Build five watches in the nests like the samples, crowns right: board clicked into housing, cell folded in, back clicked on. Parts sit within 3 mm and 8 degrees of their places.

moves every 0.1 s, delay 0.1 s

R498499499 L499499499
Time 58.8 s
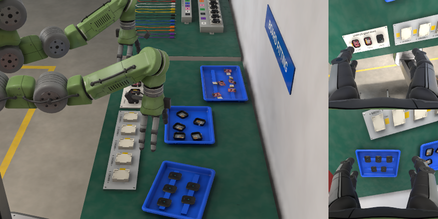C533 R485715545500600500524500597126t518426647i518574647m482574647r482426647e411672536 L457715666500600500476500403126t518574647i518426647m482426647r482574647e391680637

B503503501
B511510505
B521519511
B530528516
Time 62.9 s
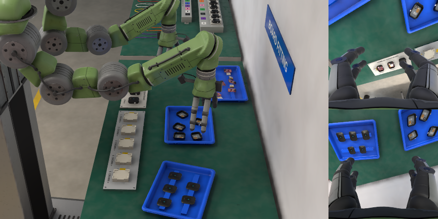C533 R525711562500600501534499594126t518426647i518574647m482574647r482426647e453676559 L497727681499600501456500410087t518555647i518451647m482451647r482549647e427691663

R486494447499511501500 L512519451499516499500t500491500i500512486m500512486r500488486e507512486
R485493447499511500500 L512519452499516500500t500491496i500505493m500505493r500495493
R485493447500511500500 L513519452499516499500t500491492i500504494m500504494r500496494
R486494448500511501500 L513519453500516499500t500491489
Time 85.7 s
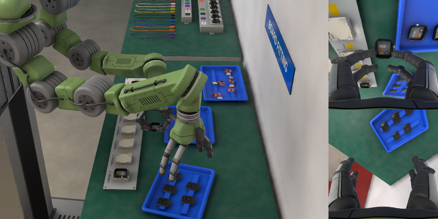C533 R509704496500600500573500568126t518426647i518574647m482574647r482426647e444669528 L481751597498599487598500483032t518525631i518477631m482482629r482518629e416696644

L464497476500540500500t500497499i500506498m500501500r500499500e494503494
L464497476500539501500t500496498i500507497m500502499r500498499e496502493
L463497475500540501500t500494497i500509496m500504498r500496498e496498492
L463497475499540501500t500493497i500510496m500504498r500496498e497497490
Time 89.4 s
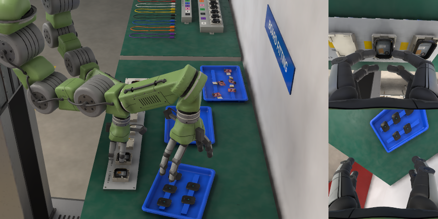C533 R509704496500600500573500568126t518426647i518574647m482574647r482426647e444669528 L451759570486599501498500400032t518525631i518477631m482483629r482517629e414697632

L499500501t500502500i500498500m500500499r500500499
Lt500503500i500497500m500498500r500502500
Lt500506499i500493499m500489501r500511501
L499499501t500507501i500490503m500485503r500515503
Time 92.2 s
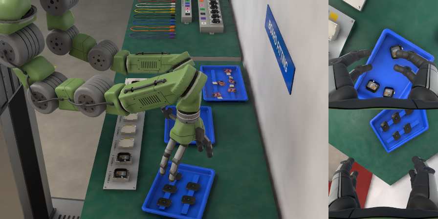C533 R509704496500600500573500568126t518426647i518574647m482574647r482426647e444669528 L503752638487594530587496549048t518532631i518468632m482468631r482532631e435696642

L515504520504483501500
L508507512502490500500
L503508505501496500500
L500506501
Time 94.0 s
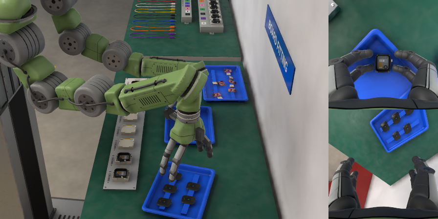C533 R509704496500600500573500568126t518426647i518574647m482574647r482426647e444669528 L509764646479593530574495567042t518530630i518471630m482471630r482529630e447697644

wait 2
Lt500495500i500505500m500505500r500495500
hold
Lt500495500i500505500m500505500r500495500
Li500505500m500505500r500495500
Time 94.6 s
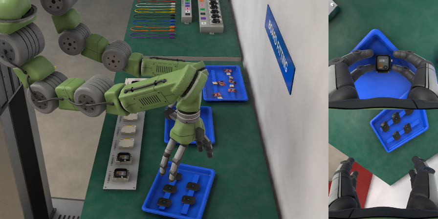C533 R509704496500600500573500568126t518426647i518574647m482574647r482426647e444669528 L509764646479593530574495567036t518526630i518474630m482473631r482527631e447697644

Li500504500m500500499r500500499
Lt500498500m500500499r500500499
Lt500498500
Lt500501500i500502499m500505499r500496499
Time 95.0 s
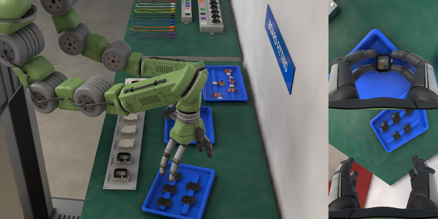C533 R509704496500600500573500568126t518426647i518574647m482574647r482426647e444669528 L509764646479593530574495567029t518523630i518478630m482474631r482526631e447697644

Lt500499499i500505498m500508498r500492498
Lt500498498i500508496m500510496r500489496
Li500506497
Lt500498499m500509497r500491497
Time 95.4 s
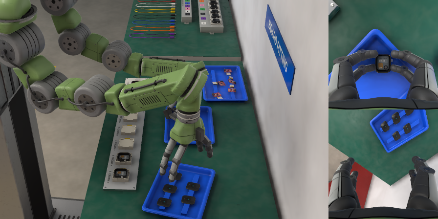C533 R509704496500600500573500568126t518426647i518574647m482574647r482426647e444669528 L509764646479593530574495567023t518522629i518483628m482475630r482525630e447697644

Li500501500
hold
L499496500
L499490501
L499483501
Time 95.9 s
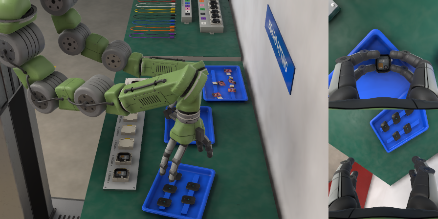C533 R509704496500600500573500568126t518426647i518574647m482574647r482426647e444669528 L509763646479593530574495567018t518520628i518486627m482476630r482525631e447697644

L498477501
L498478501t500501503i500493504m500503501r500496500
L499484501t500501503r500495500
L499491501t500501502i500494503m500504501r500494500
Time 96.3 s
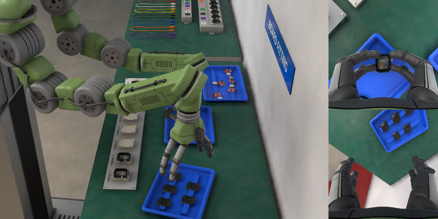C533 R509704496500600500573500568126t518426647i518574647m482574647r482426647e444669528 L509755646479593530574495567019t518520629i518485628m482476630r482525631e446693644

Lm500505499r500493498
Li500499500
Lm500506498r500493497
Lr500492497
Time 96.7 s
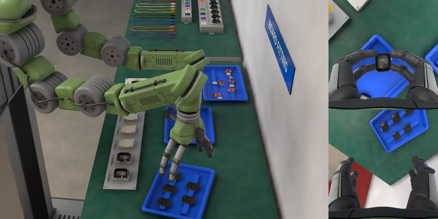C533 R510704496500600500573500568126t518426647i518574647m482574647r482426647e444669528 L509753646479593530574495567026t518521631i518479631m482476632r482524633e446692644

Lm500507498r500491496
hold
Lm500508497r500490495
hold
L497499498500503500500m500509496r500489494
L493498494501508500500
L487498488501515499500m500510496r500488494
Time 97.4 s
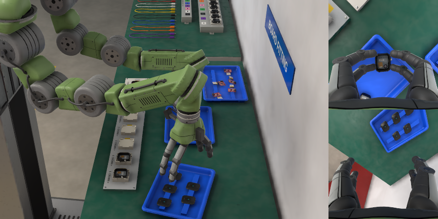C533 R510704497500600500573500568126t518426647i518574647m482574647r482426647e444669528 L508753646479593531575495566026t518521631i518479631m482476632r482524632e446692644

L480498482500524499500r500488493
L474497476500532499500m500511496r500487493
L470497471501537499500m500512495
L468497469501539499500r500486493
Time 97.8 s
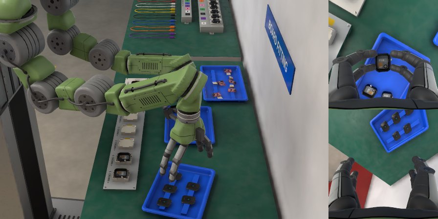C533 R509704496500600500573500568126t518426647i518574647m482574647r482426647e444669528 L501752638493593536593493536026t518521631i518479631m482476632r482524632e433695642

L468497469501540499500r500486492
L468497470500541499500m500513494r500485492
L468498470500541500500m500514494r500485492
L468498471500540499500r500485491
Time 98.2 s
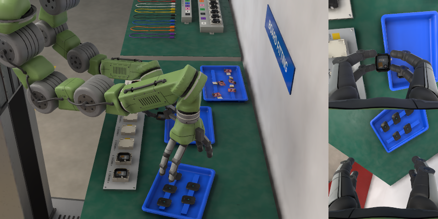C533 R509704496500600500573500568126t518426647i518574647m482574647r482426647e444669528 L488750623518592535596491475026t518521631i518479631m482476632r482524632e413699644

L469497471499540499500m500515493r500484491
L469497471499541500500
L469497471499541500500m500516493r500483491
L470497472499539500500m500516492r500483490
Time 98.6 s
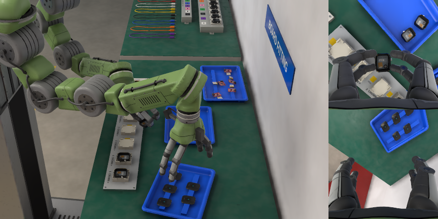C533 R509704496500600500573500568126t518426647i518574647m482574647r482426647e445669528 L475749609536592517563490423026t518521631i518479631m482476632r482524631e399700653

L472498474498536500500m500517492r500482490e487504518
L477499477498532500500
L481499482499526500500m500518491r500481489
L486498487499518500500
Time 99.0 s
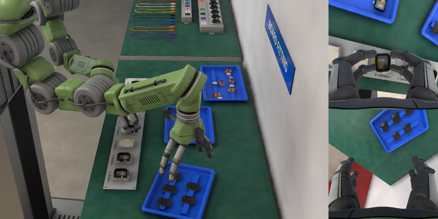C533 R509704497500600500573500568126t518426647i518574647m482574647r482426647e445669528 L464748597540591494513488402026t518521631i518479631m482476631r482524631e392701661

L491499492499512501500m500519491r500480489
L495500496499506501500
L498500499499502500500m500520490r500479488
hold
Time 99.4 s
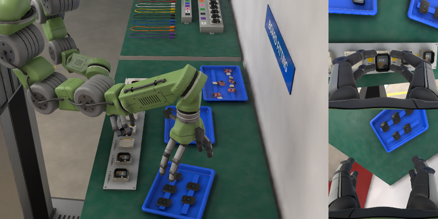C533 R509704496500600500573500568126t518426647i518574647m482574647r482426647e445669528 L460748592538592486493487401026t518521631i518479631m482476631r482524631e391701663

hold
Lm500521489r500478487
hold
L499499501r500477487
Lm500522488r500477486
Lr500476486
L499500501m500523488
Lm500523487r500475485
L499502501m500524487
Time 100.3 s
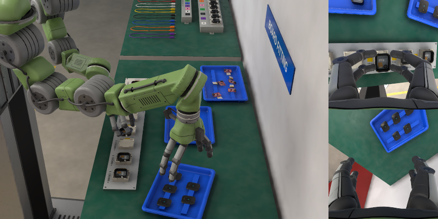C533 R509704496500600500573500568126t518426647i518574647m482574647r482426647e445669528 L459748592538591485493487401026t518521631i518479631m482476631r482524631e391701663

L499507501
L500512501499500500500m500525486r500474484
L500516500499499501500
L500516500m500525485
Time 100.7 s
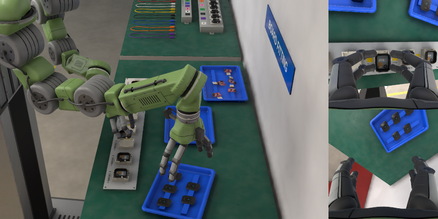C533 R509704496500600500573500568126t518426647i518574647m482574647r482426647e445669528 L459751592538591485493487401026t518521631i518479631m482476631r482524631e391702664

L500514501499500500500m500526485r500473483
L500510501
L499507501m500527484r500472482
L499504501
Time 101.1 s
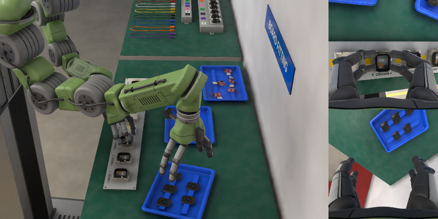C533 R509704496500600500573500568126t518426647i518574647m482574647r482426647e445669528 L460757592537592484493486401026t518521631i518479631m482476631r482524631e390704664

hold
L499500501m500528483r500471481
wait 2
Lt500501500i500498500r500472481
Lt500507499i500493499m500522484r500477483
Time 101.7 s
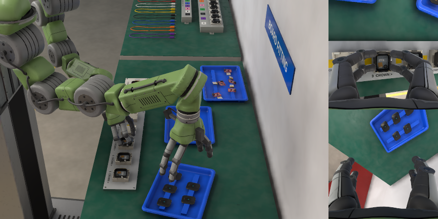C533 R509704496500600500573500568126t518426647i518574647m482574647r482426647e445669528 L460758592537592484493485401026t518521631i518479631m482476631r482524631e390705664

Lt500512502i500488502m500518489r500481488
Lt500512505i500487505m500515494r500483493
Lm500514496r500485495
Lm500512497r500487496
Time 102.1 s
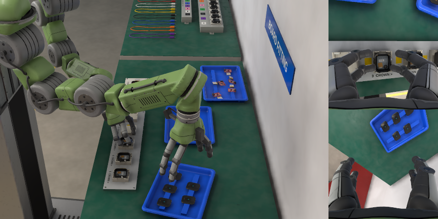C533 R509704496500600500573500568126t518426647i518574647m482574647r482426647e445669528 L460758592537592484493485401050t518533634i518467634m482476630r482524631e390705664

Lt500501500m500510498r500489496
Lm500508499r500491497
Lt500500499m500505500r500493499
Lm500503501r500495500
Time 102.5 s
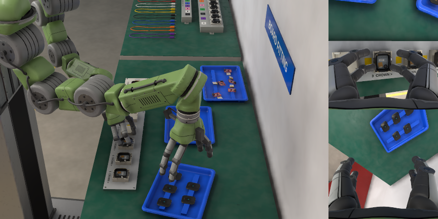C533 R509704497500600500573500568126t518426647i518574647m482574647r482426647e445669528 L460758592537592484493485401054t518535635i518464636m482476632r482524632e390705664

Lm500501501r500497500
Lm500499502r500500501
Lm500498501r500502501
Lm500496501r500504501
Lm500494501r500506502
Lm500493501r500508502
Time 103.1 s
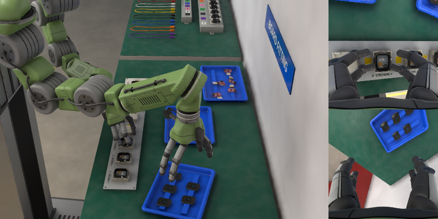C533 R509704497500600500573500568126t518426647i518574647m482574647r482426647e445669528 L460758592537592484493485401054t518535635i518464636m482473634r482525633e390705664

Lm500492501r500508501
L500496501
Re501499500 L500489501e501504498
L504485502501500501500
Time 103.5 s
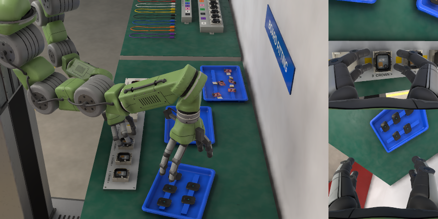C533 R509704496500600500573500568126t518426647i518574647m482574647r482426647e445669528 L460758592537592484493486401054t518535635i518464636m482466635r482534635e390704664

L510483504502500503500t500500501
L521486508503499506500
L531492512504499509500
L540495515505499512500
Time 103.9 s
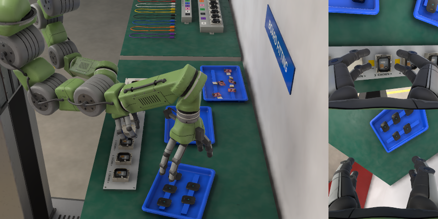C533 R509704497500600500573500568126t518426647i518574647m482574647r482426647e445669528 L465752594533594487494488401054t518535636i518464636m482465635r482535635e393704659

L546495518506498513500
L545494518506498512500
L541495516505498511500
L534496514504498510500
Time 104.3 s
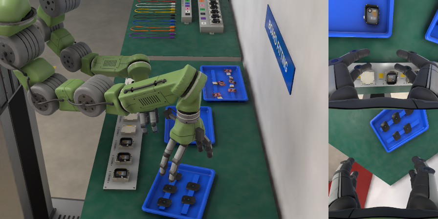C533 R509704496500600500573500568126t518426647i518574647m482574647r482426647e444669528 L483750601514599495498495400054t518535636i518464636m482465635r482535635e410699646

L526496512503498508500
L518497509503499505500
L511498505502499503500
L505499503
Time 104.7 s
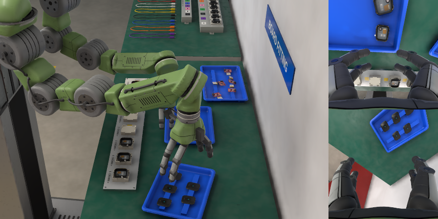C533 R510704496500600500573500568126t518426647i518574647m482574647r482426647e444669528 L496749606501600500501500400054t518535636i518464636m482465635r482535635e426693641

L501499502
hold
hold
hold
